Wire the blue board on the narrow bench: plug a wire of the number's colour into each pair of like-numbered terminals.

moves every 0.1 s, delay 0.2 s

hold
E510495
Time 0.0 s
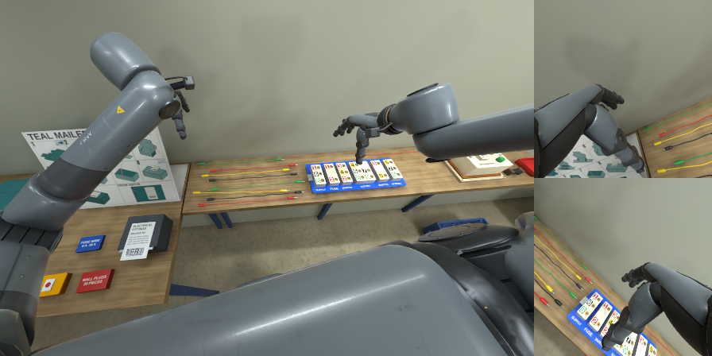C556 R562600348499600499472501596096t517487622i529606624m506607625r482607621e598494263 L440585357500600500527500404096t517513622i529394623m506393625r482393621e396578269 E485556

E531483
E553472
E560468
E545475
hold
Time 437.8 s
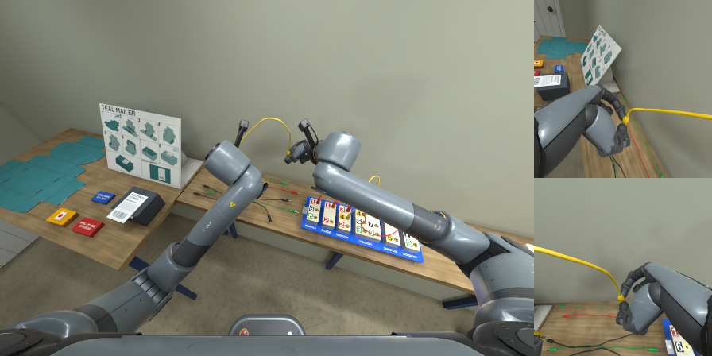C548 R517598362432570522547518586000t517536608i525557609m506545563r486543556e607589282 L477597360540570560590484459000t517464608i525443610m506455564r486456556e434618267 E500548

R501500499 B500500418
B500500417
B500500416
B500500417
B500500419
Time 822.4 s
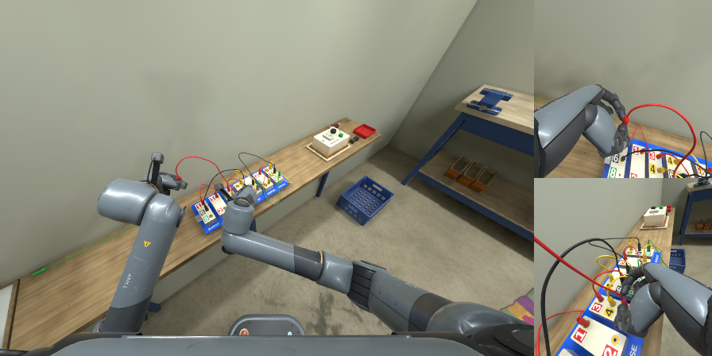C548 R470638351441570541569516571006t518530608i525562609m506544575r487540567e561617275 L435604339540570559590484459000t517465608i525444610m506455563r486457557e424622230 E500548

Rt500503500i499495500
Rt500502500i499495500
Rt500503500i499495500
Rt501501499i500497499
Rt501506497i499493496m500499498r500500498
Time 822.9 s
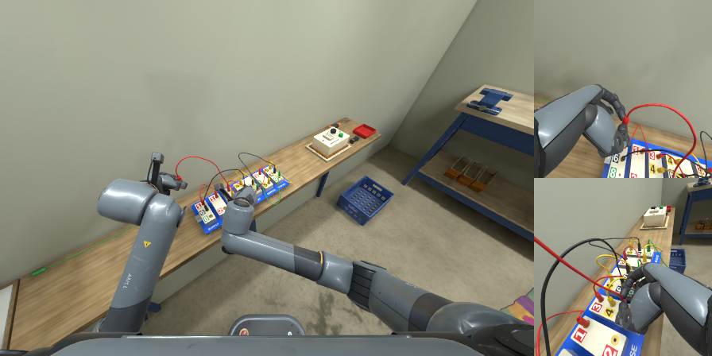C548 R470638351441570541569516571000t517536608i525556610m506544575r487540567e560617275 L435604339540570559590484459000t517465608i525444610m506455563r486457557e424622230 E500548

Rt502511494i499489493m500500497r500500497
Rt502512494i499488493m500500497
Rm500500497r500500497
Rt503512495m500500497r500500497
R501501501m500500497r500500497
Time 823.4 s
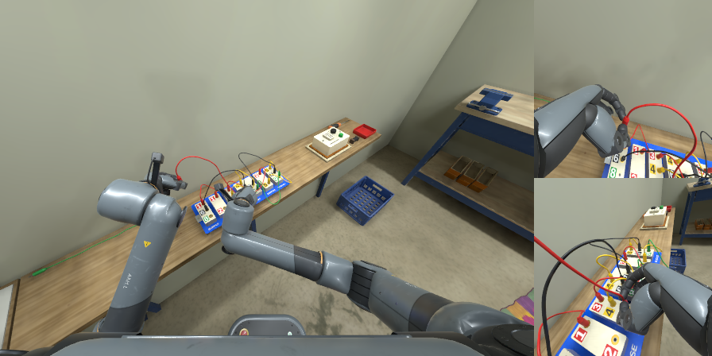C548 R470638351441570541569516571000t516536608i524552609m506544572r487541564e561617275 L435604339540570559590484459000t517465608i525444610m506455563r486457557e424622230 E500548

R501502501t503512494m500500497r500500497
R501504501
R501505501m500500497r500501497e503499502
R501507501
R501509502m500500497r500501498
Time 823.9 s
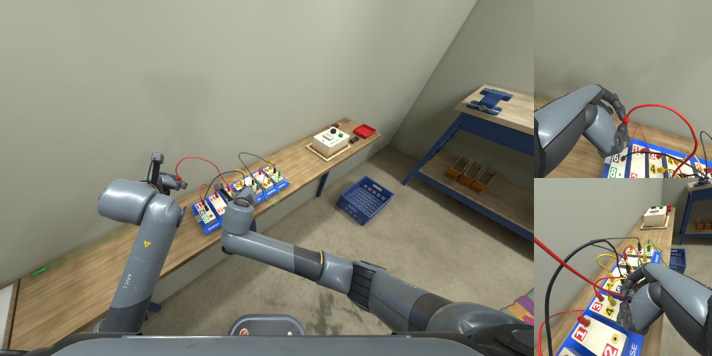C548 R470638351441569541569517571000t516536608i524552609m506544567r487541560e560617275 L435604339540570559590484459000t517465608i525444610m506455563r486457557e424622231 E500548

R501511502
hold
Rm500501499r500501499
hold
hold
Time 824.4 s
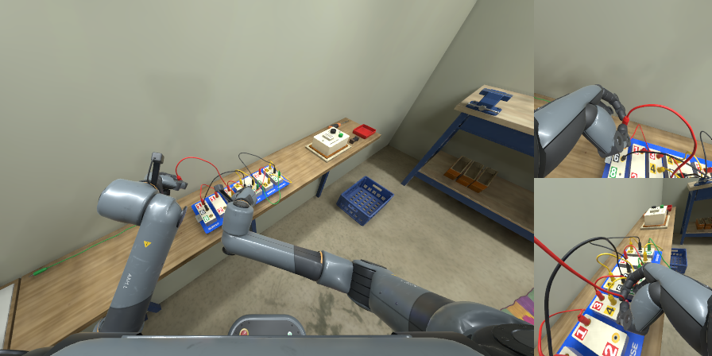C548 R470639351441569541568516571000t516536607i524551607m506545563r486542557e561617276 L435604339540570559590484459000t517465608i525444610m506455563r486457557e424622231 E500548

hold
R502512501
R501514501
R501516501
R501518501
R501518500
hold
R502518500
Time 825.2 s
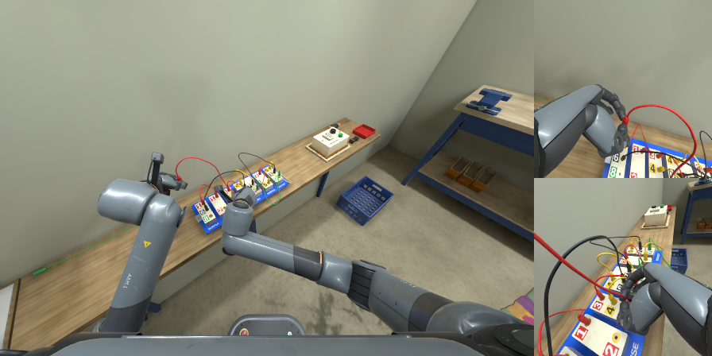C548 R469639352440569542568516571000t516536607i524551606m506545563r486543557e560617276 L435604339540570559590484459000t517465608i525444610m506455563r486457557e424623231 E500548

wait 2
R501518501
R501519502
R501520502
R501520502
hold
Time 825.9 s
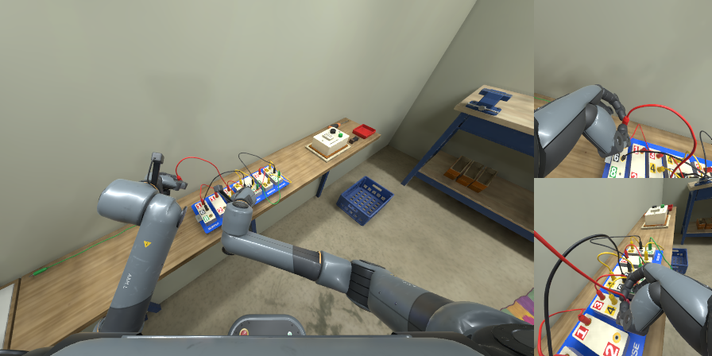C548 R469640352440569542568516571000t517536606i524550606m506545563r486543557e560617277 L435604339540570559590484459000t517465608i525444610m506455563r486457557e424623231 E500548

hold
R502514501t502512496
R502508501t502508498i500497500m500499503r500499502
R501503502t501501500i500505502m500498507r500499505
R501500501t501496501i501510503m500499507r500497507
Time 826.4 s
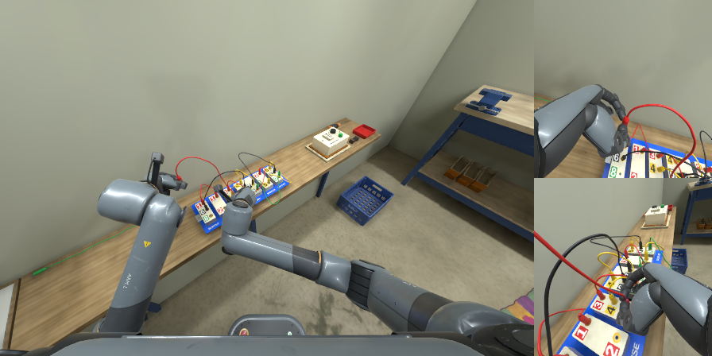C548 R469639352441569541568516571000t517536606i524550606m506545563r486543557e560617276 L435604339540570559590484459000t517465608i525444610m506455563r486457557e424622231 E500548

R502498500t501495501i501511502m500500506r500498507e504498502
R503496499t500494501i501509501m500501506r500499505
R503496499t499497500i500503500
Rt500499500
Ri500499500r500500501
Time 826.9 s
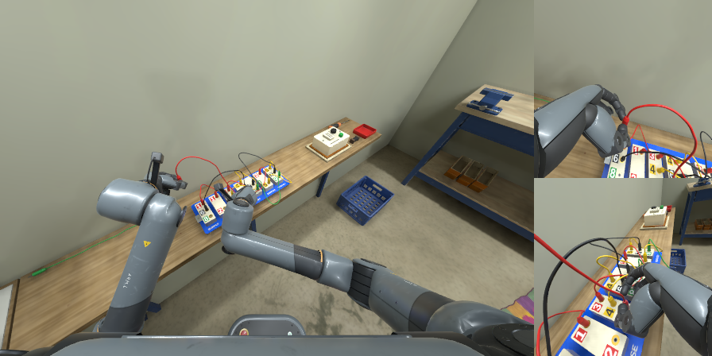C548 R470638351441570541569516571006t517531608i525563609m506544574r487540566e561616276 L435604339540570559590484459000t517465608i525444610m506455563r486457557e424622230 E500548

Rt500504500i500498500
Rt500505500i500496500
R500501499i500496500
Rt500503500i500496500
Rt500502500i500496500
Rt500503500i500496500
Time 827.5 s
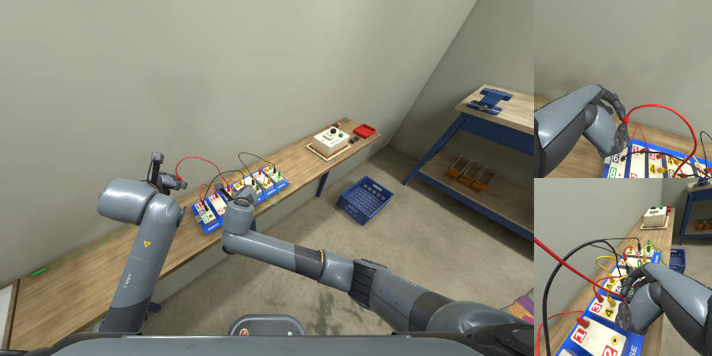C548 R471638351441570541569516571001t517534607i525559609m506544575r487540567e561616276 L435604339540570559590484459000t517465608i525444610m506455563r486457557e424622230 E500548

Rt500503500i500495500
Rt500499500i500495500
Rt500500499i500499499 Lt502487492
Rt501506497i500496497m500500499r500500499
Rt502511495i500493495m500500497r500500497
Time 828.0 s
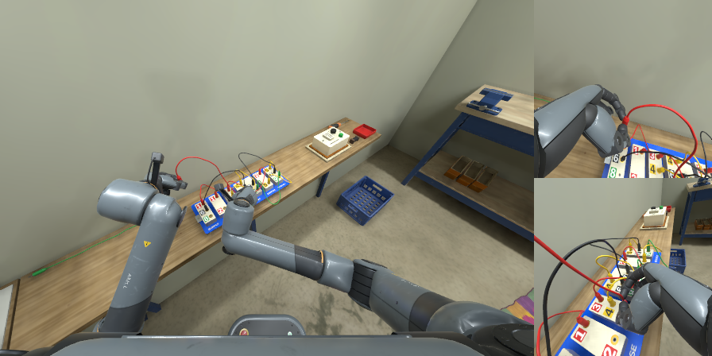C548 R470638351441570541569516571000t517536608i525554610m506544575r487540567e561616276 L435604339540570559590484459000t517465608i525444610m506455563r486457557e424622230 E500548

Rt502513494i499490494
Rm500500497r500500497
Rm500500497r500500497
Rm500500497r500500497
R501503501m500500497r500500497
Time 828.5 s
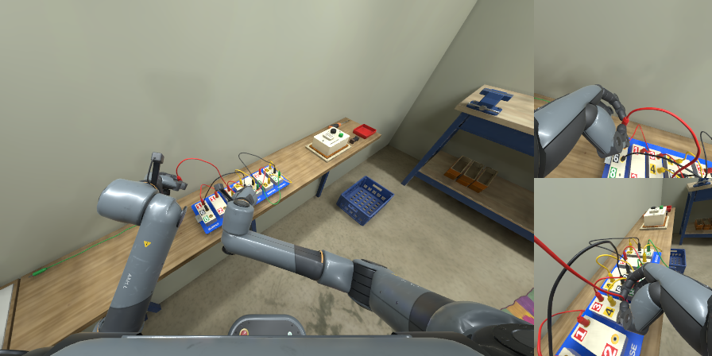C548 R470638351441570541569516571000t516537607i524552608m506544572r487540564e561616276 L435604339540570559590484459000t516465608i525444610m506455563r486457557e424622231 E500548

R501504501m500500497r500500497
R501506501
R501508501m500500497r500501498
R501510501
R501512502m500500497r500501499
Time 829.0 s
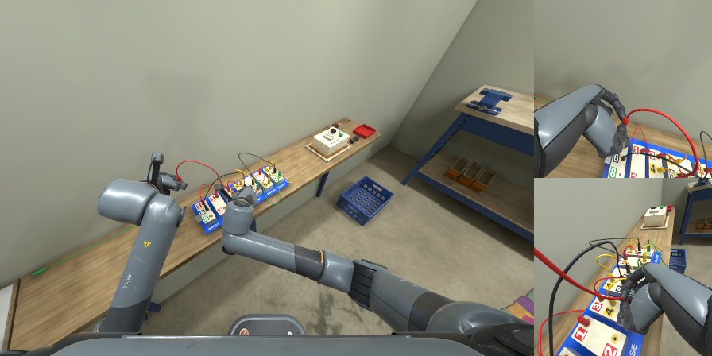C548 R470638351441569541569516571000t516537607i524550607m506544567r487540559e561617276 L435604339540570559590484459000t516465608i525444610m506455563r486457557e424622231 E500548

hold
Rm500501498r500501499 Lt504487493
hold
hold
R502507501t503510495i500496499m500500501
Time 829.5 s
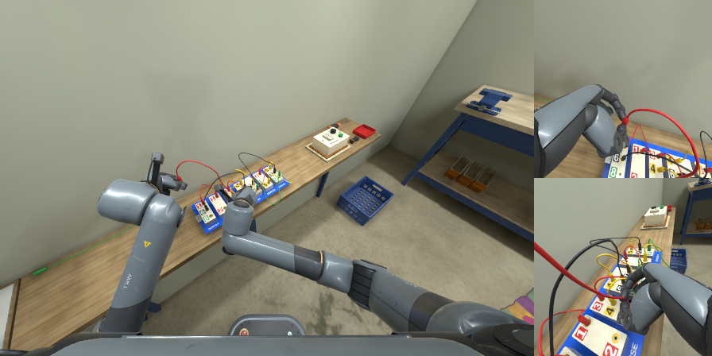C548 R470638351441569541568516571000t516537607i524549605m506545564r487541557e561617276 L435604339540570559590484459000t516465608i525444610m506455563r486457557e424622231 E500548

R502504501t502504498i500502502m500499505r500499504
R502501501t502497500i501510503m500500507r500500507
R502499501t501494500i501512503m500498509r500500507
R502499500t501493501i501511503m500499507r500500506
R501499499t500496500i500505501r500499504
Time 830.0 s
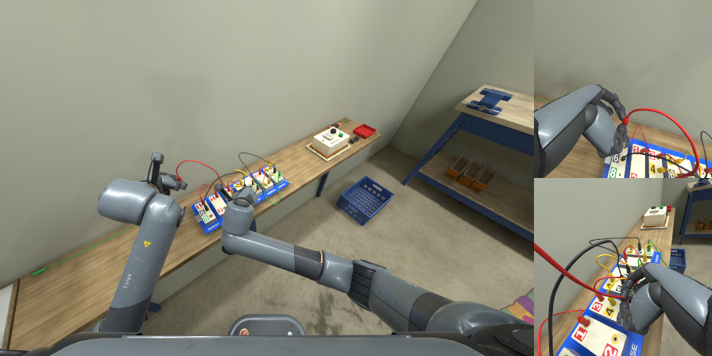C548 R470638351441570541569516571000t517537607i524552607m506545568r487541561e561617276 L435604339540570559590484459000t516465608i525444610m506455563r486457557e424622230 E500548

Rr500499502
hold
Rt500504500i500497500
Rt500506500i500495500
hold
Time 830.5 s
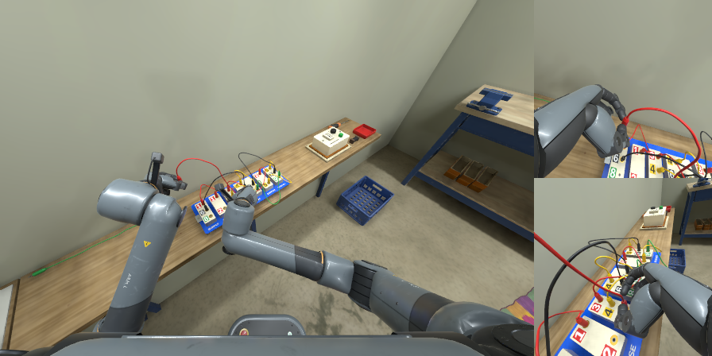C548 R471638351441570541569516571006t517531607i525562609m506544574r487540567e561617275 L435604339540570559590484459000t516465608i525444610m506455563r486457557e424622230 E500548

Ri500495500
Rt500502500i500495500
Rt500497500i500495500
R501501500i500495500
Ri500494499
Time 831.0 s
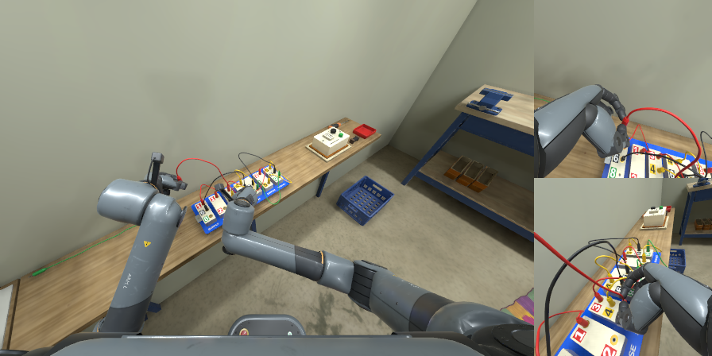C548 R471638351441570541569516571000t517536608i525555609m506544574r487540567e561617275 L435604339540570559590484459000t516465608i525444610m506455563r486457557e424622230 E500548

Ri500495499
Rt500503499i500498498
Rt501508497i500495496m500500498r500500498
Rt501512495i499491493m500500497r500500497 Lt505487493
Rt502513495i499489493m500500497r500500497
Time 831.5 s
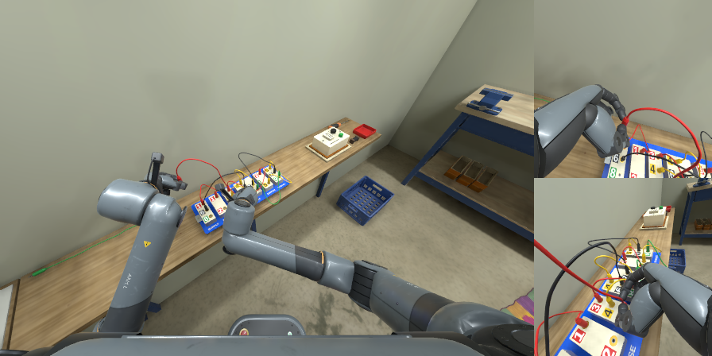C548 R471638351441570541569516571000t517533608i524551609m506544574r487540567e561617275 L435604339540570559590484459000t516465608i525444610m506455563r486457557e424622230 E500548

Rm500500497r500500497
Rt503512495m500500497r500500497
R501503500t503513495i499492495m500500497r500500497
R501504500t503513494i499492495m500500497r500500497
R501506500
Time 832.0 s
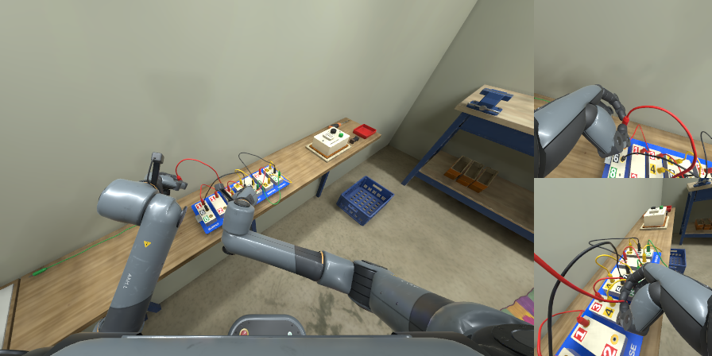C548 R471638351441570541569517571000t516536608i524547607m506544569r487541562e561617275 L435604339540570559590484459000t517465608i525444610m506455563r486457557e424622231 E500548

R502508501t503513494m500500497r500501497
R502510501
R502512501
R502513501m500501498r500501499
hold
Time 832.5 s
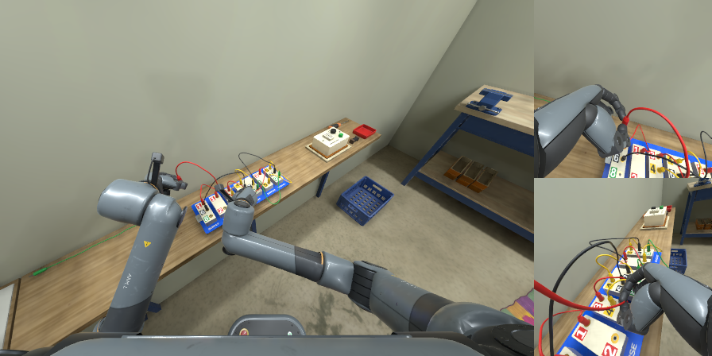C548 R470638351441569541568516571000t516537608i524546606m506544565r487541558e561617276 L435604339540570559590484459000t517465608i525444610m506455563r486457557e424622231 E500548

hold
R501514502
R500515503
R500516502
R501518502
R501518503
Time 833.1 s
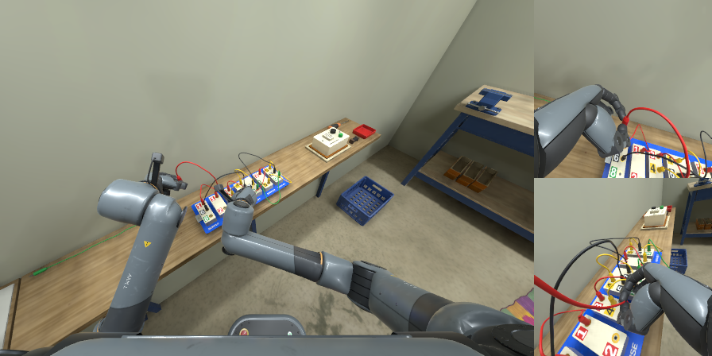C548 R470638352440569542568516571000t515537607i524545605m506545564r486542557e560617276 L435604339540570559590484459000t517465608i525444610m506455563r486457557e424623231 E500548

hold
R501518502
hold
hold
R501518502
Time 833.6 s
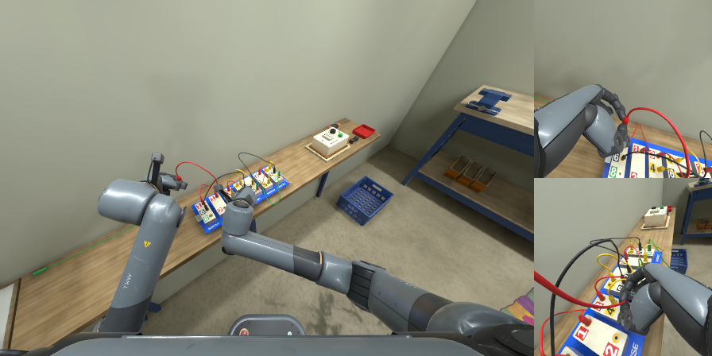C548 R469638352440568542568516571000t515537607i524545605m506545564r486542557e560617276 L435604339540570559590484459000t517465608i525444610m506455563r486457557e424623231 E500548

R501519502
R501520502
R501521502
hold
hold
R501521502
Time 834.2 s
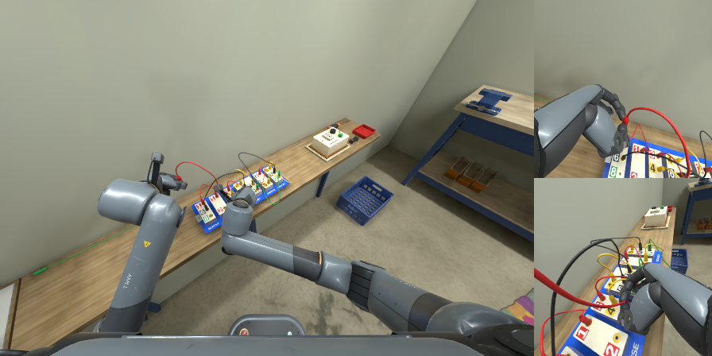C548 R469638352440568542568516571000t515537607i524545604m506545564r486542557e560617276 L435603339540570559590484459000t517465608i525444610m506455563r486457557e424623232 E500548

R501522502
R501523502
R501523502
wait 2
R501516502t504512495i500496499m500500501e502499501
R501509502t503505498i500504503m500499505r500499504e502499502
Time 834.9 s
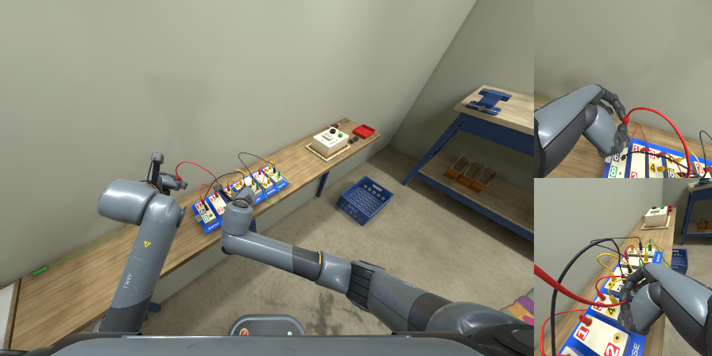C548 R469639352440568542568516571000t515536607i524545603m506545564r486542557e559617276 L435603340540570559590484459000t517465608i525444610m506455563r486457557e424623232 E500548

R501504502t503497500i501513505m500500506r500497507e501499501
R501500502t502494500i501517505m500499508r500499506
R503499500t502494500i501517505m500500507r500500506
R504498498i501509502r500500504
R504499498i500502500
